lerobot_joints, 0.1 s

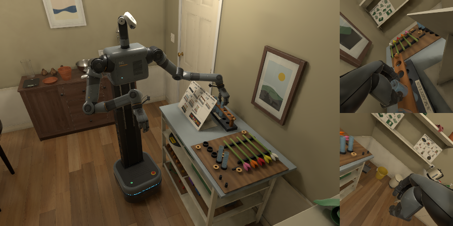R joints 16 27 -44 124 0 -96 59, 488 -86 293, -2 0 -100, 99 -11 -1, 25, tips 17 26 123, 25 67 125, 6 68 125, -13 40 67. L joints -2 41 44 62 60 -67 -55, 350 723 153, 1 1 -100, -100 -3 -1, 23, tips 17 -28 122, 25 -68 124, 6 -67 125, -14 -43 57. Torso joints 910. Base. Camera 1551 -531 1186, -71 42 -56, 51 86 0
{"right_j1.pos": 15.9, "right_j2.pos": 27.2, "right_j3.pos": -44.2, "right_j4.pos": 124.0, "right_j5.pos": -0.3, "right_j6.pos": -95.6, "right_j7.pos": 59.4, "right_grip.pos": 26, "right_thumb_x.pos": 16.8, "right_thumb_y.pos": 25.7, "right_thumb_z.pos": 123.1, "right_index_x.pos": 25.3, "right_index_y.pos": 67.1, "right_index_z.pos": 124.9, "right_middle_x.pos": 5.6, "right_middle_y.pos": 67.6, "right_middle_z.pos": 124.7, "right_ring_x.pos": -13.1, "right_ring_y.pos": 40.5, "right_ring_z.pos": 66.9, "left_j1.pos": -2.3, "left_j2.pos": 40.5, "left_j3.pos": 43.8, "left_j4.pos": 62.1, "left_j5.pos": 59.7, "left_j6.pos": -67.0, "left_j7.pos": -55.4, "left_grip.pos": 24, "left_thumb_x.pos": 16.6, "left_thumb_y.pos": -28.0, "left_thumb_z.pos": 122.4, "left_index_x.pos": 25.4, "left_index_y.pos": -67.9, "left_index_z.pos": 124.4, "left_middle_x.pos": 5.6, "left_middle_y.pos": -66.9, "left_middle_z.pos": 124.7, "left_ring_x.pos": -13.6, "left_ring_y.pos": -43.2, "left_ring_z.pos": 56.6, "t1.pos": 910.3, "forward.pos": 0.0, "left.pos": 0.0, "turn_left.pos": 0.0}

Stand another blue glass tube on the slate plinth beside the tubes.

{"right_j1.pos": 15.9, "right_j2.pos": 27.2, "right_j3.pos": -44.2, "right_j4.pos": 124.0, "right_j5.pos": -0.3, "right_j6.pos": -95.6, "right_j7.pos": 59.4, "right_grip.pos": 26, "right_thumb_x.pos": 16.9, "right_thumb_y.pos": 25.9, "right_thumb_z.pos": 123.2, "right_index_x.pos": 25.5, "right_index_y.pos": 67.1, "right_index_z.pos": 124.9, "right_middle_x.pos": 5.6, "right_middle_y.pos": 68.4, "right_middle_z.pos": 124.7, "right_ring_x.pos": -13.3, "right_ring_y.pos": 40.4, "right_ring_z.pos": 66.2, "left_j1.pos": -1.0, "left_j2.pos": 42.8, "left_j3.pos": 43.3, "left_j4.pos": 58.0, "left_j5.pos": 62.9, "left_j6.pos": -69.2, "left_j7.pos": -61.8, "left_grip.pos": 9, "left_thumb_x.pos": 18.2, "left_thumb_y.pos": -44.9, "left_thumb_z.pos": 117.1, "left_index_x.pos": 24.5, "left_index_y.pos": -58.3, "left_index_z.pos": 122.3, "left_middle_x.pos": 5.6, "left_middle_y.pos": -58.9, "left_middle_z.pos": 122.1, "left_ring_x.pos": -13.5, "left_ring_y.pos": -43.3, "left_ring_z.pos": 56.6, "t1.pos": 910.3, "forward.pos": -0.2, "left.pos": 0.0, "turn_left.pos": 0.0}
